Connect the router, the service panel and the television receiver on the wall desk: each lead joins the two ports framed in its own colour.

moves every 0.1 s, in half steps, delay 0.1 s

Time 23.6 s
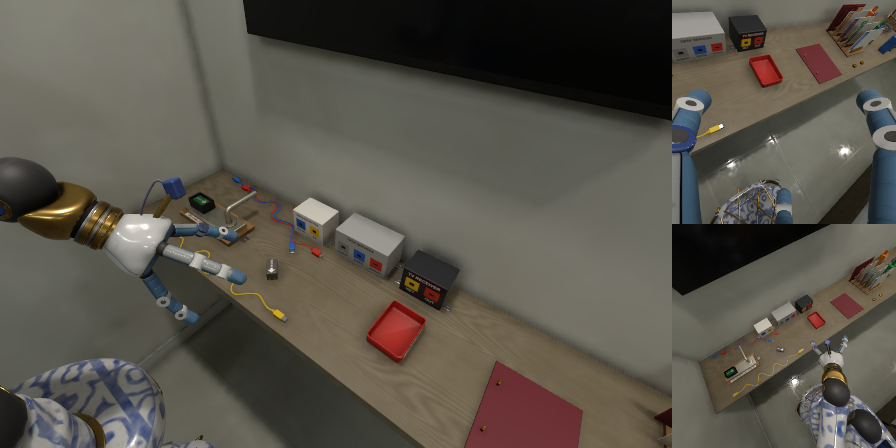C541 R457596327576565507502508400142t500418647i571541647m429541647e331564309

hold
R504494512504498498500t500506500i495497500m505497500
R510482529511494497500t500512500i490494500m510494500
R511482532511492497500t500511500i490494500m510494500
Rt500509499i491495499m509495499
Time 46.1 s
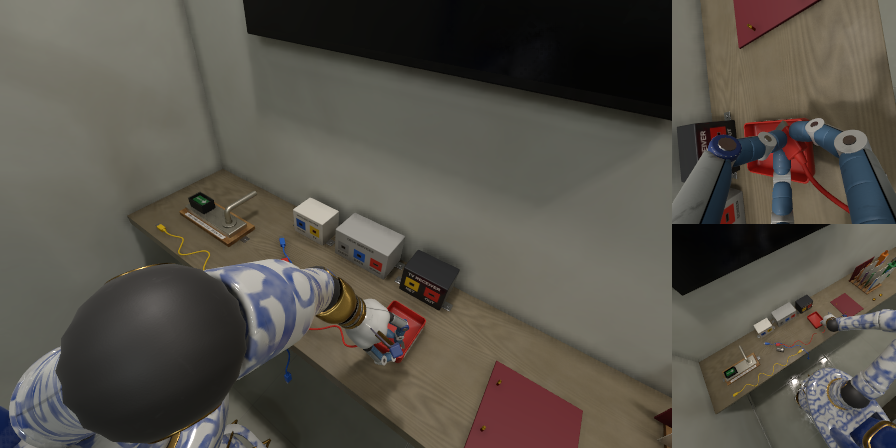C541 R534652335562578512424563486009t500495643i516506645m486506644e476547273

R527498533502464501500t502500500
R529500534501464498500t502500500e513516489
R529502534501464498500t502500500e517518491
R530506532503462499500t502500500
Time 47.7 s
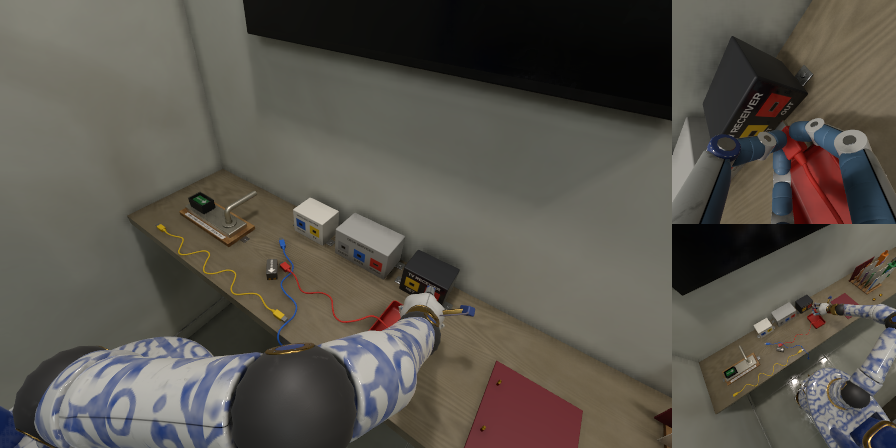C541 R557661365531564570471577442009t500494643i516505645m485506644e495571273

Rt502500500
Rt502500500
Rt502500500
R499502502499500502500t502500501m526497486
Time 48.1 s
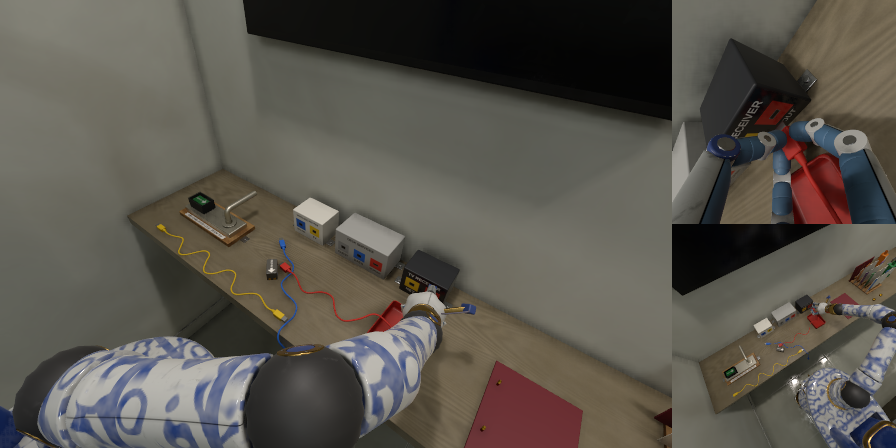C541 R558663366532564570472577443009t500494643i516505645m485506644e496573274

R501504510494502506500t502500501
R506502517491504507500t502501500
R508498519t502501500
R509498512t502500500
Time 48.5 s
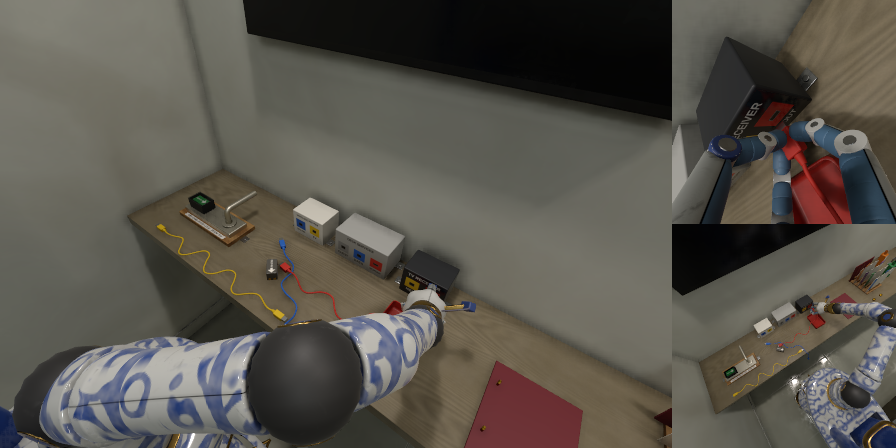C541 R559663369531567567468574441009t500495643i516506645m485506644e496569283

R508498507t502500500
R505500508t502500500
R503500507t502500500
R504500505t502500500
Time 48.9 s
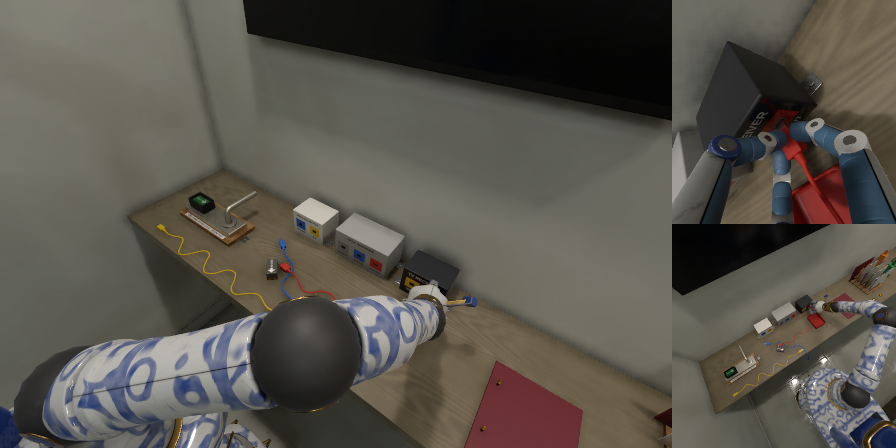C541 R560663370531567567468574441009t500495643i516506645m485506644e496569285

R507502509t502500500
R507502511t502500500
R506502513t502500500
R507502516t502500500
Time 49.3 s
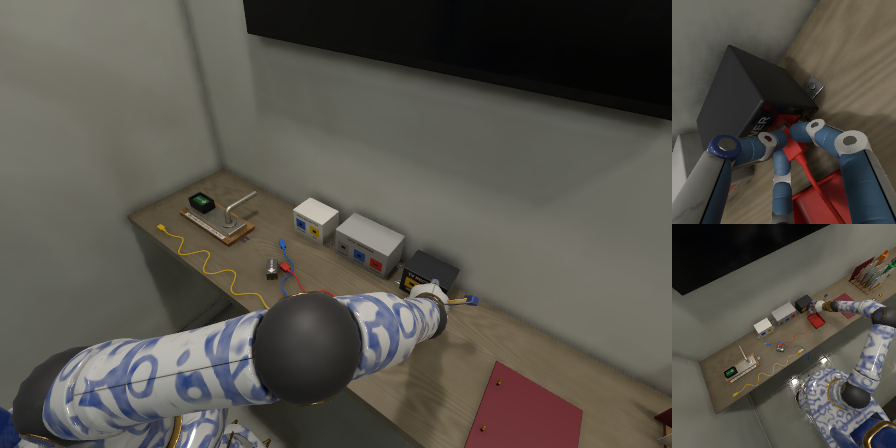C541 R561663371531567567468574441009t500495643i515507645m485507644e496570286

R507502516t502500500
R506504517t502500500m528496484
R503508514t502500500i472492481
R503512514499498502500t502500501m528496485
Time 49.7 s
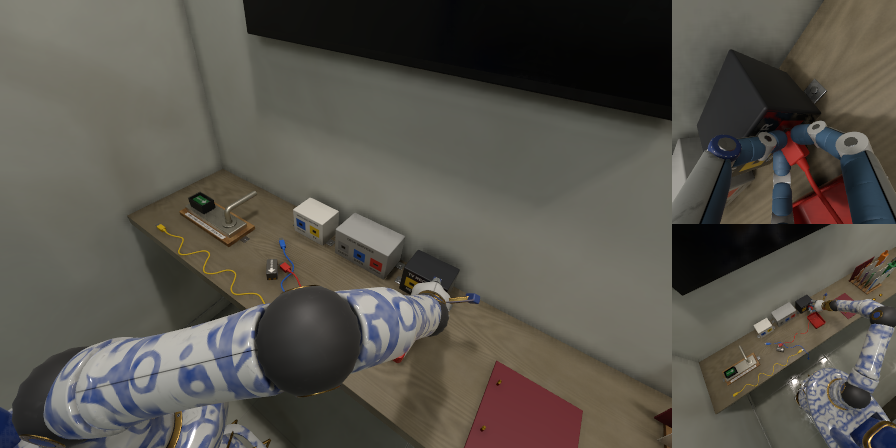C541 R562663372531568567468574440010t500495642i514508644m484507644e496570288

R502512513t501499501
R502508513t500510493i478488486m523489486
R503502514
R503494514t500510494
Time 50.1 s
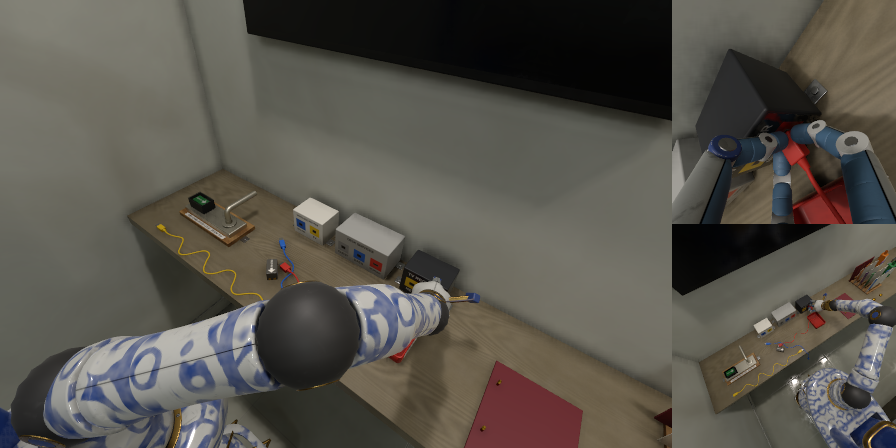C541 R562663372531568566468573440009t500496642i514508644m484507644e496570290

R502494513
hold
R501500510t500506496i478487486m523491486
R501504510
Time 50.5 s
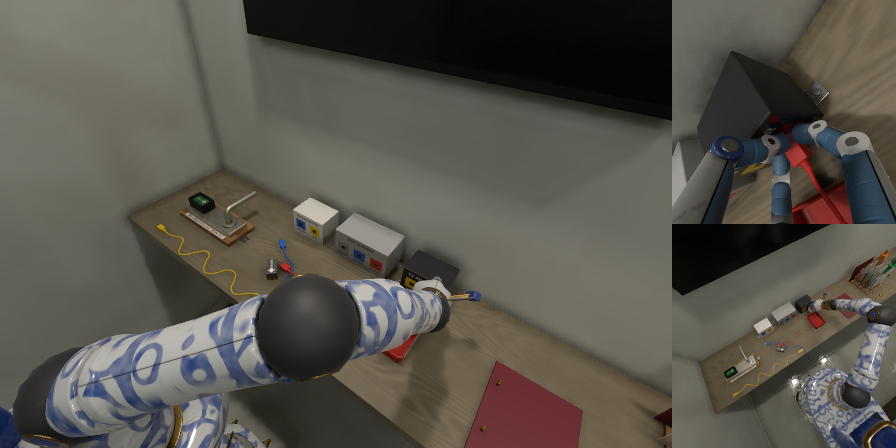C541 R563663373531569566467573440007t500499641i515509644m484505644e496569291

R496504502
R492502498m524492486
R492500498i477488485m524493486
R494500499
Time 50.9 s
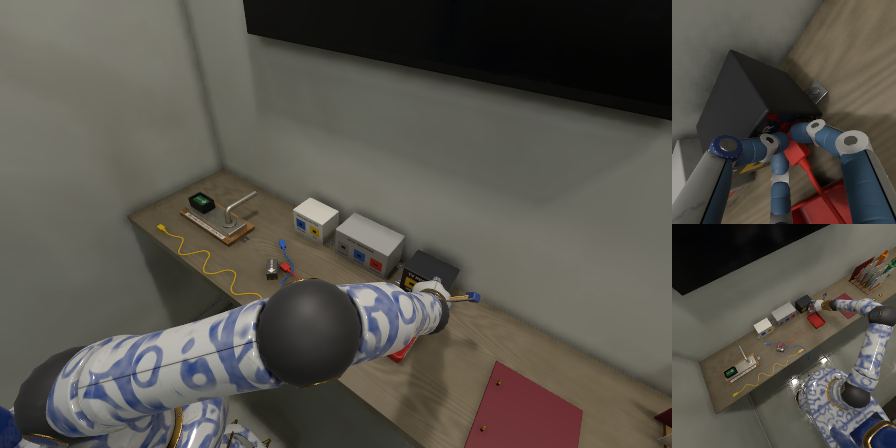C541 R562663372531568566468573440008t500497642i515506644m485504644e496569289

Rt500509494m524495487
hold
Rt500506496i483492491m516495492
R495500501t500502499i495498498m505499498
R496500502t500499500i501500500m499500500
Rt500499500i501501500m499501500
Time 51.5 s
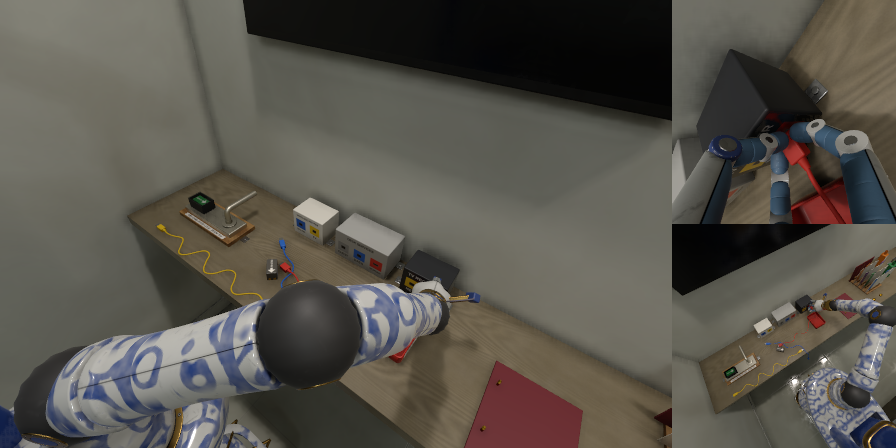C541 R562663372531568566468573440009t500496642i516507644m484504645e496569289

R497502501502502501500t500498500i501501500m499501499
R492504493504508498500t500497500i501501499m499502499
R488504486503514495500t500489502i505504500m495504500
R485502479501518494500t500483503i506506501m495506501
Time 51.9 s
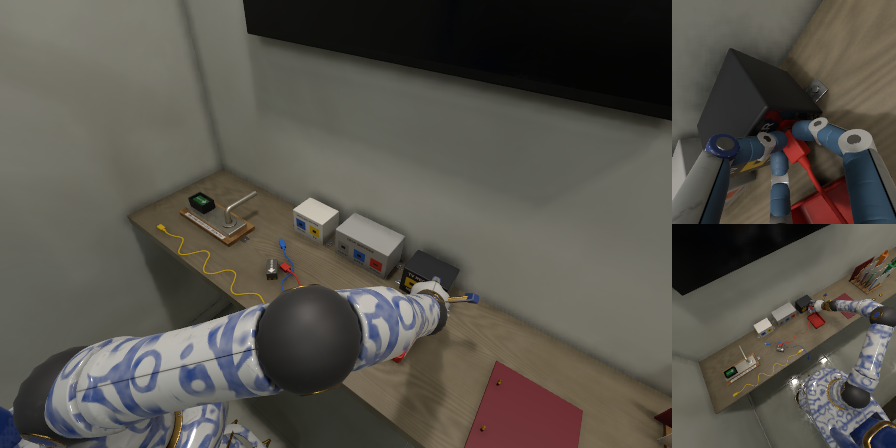C541 R561664372533567566467574442013t500494642i518508645m483505644e496570286

R485502479503520495500t500484504i505505502m497505502
R489500479503516495500t500492503i502502502m500503502
R493498484502510497500i499500501m501502501
R495500492i497499500
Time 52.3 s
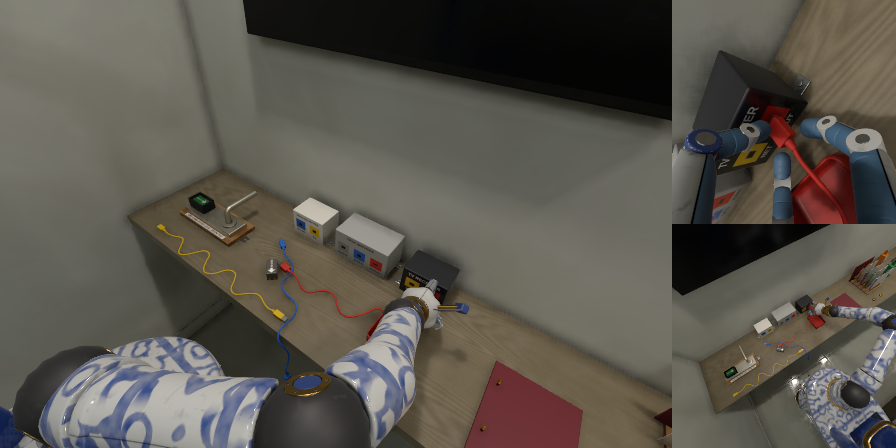C541 R559664367544565562462576447034t500476646i524513646m479511646e498581267

hold
hold
Rt500503500i498499500m502499500
Rt500509500i494496500m507496500
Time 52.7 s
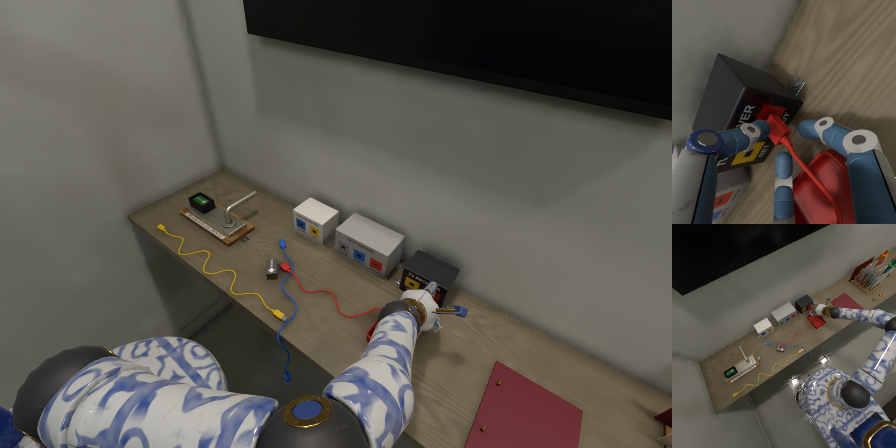C541 R558664367545564562462577448032t500477647i521512646m479512646e498581267

Rt500512500i491495500m510495500
Rt500506500i490494500m510494500
Rt500505500i496498500m504498500
Ri496498500m499500500
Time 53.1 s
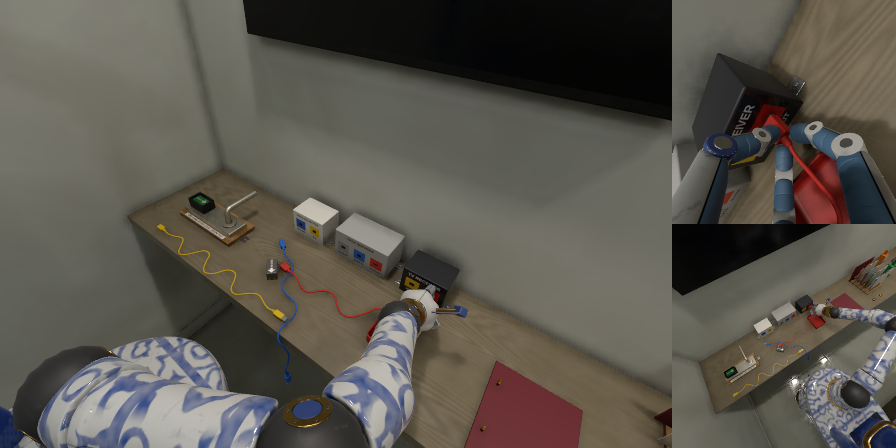C541 R558664367545564562462576448011t500487647i512507647m488507647e498581267

Rt500503498i497498498m504497497
Rt500505497i494497496m508495496
Ri495497497
hold
Rt500503499
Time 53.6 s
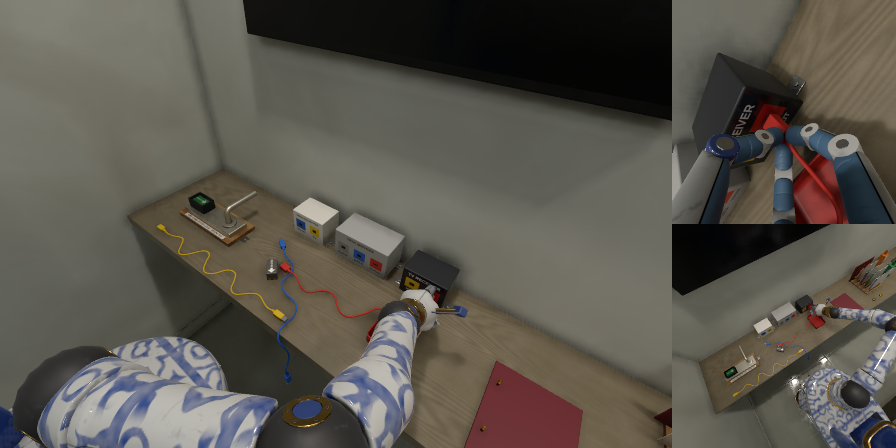C541 R558664367545564562462576448006t500491645i510505645m489506646e498581267

hold
hold
R500496504
R500494507i495498498
R501496510
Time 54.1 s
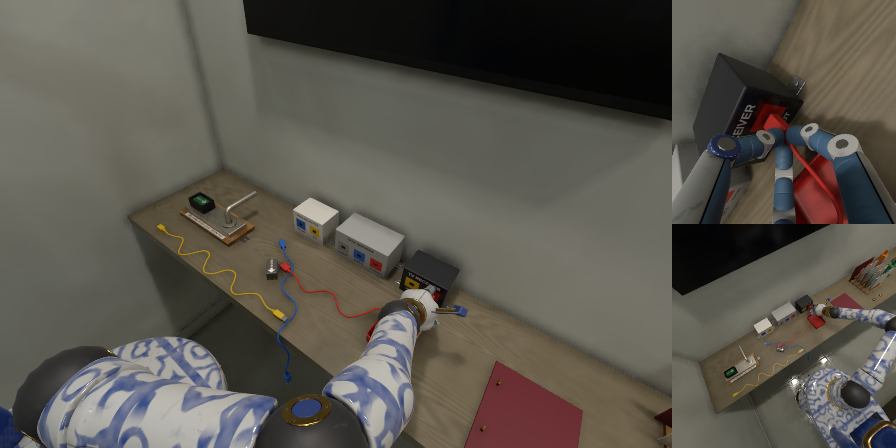C541 R558664367545565562462576448005t500492645i510505645m490506646e498581267

R504498512
R508498514m507495496
R508500514
R507504511
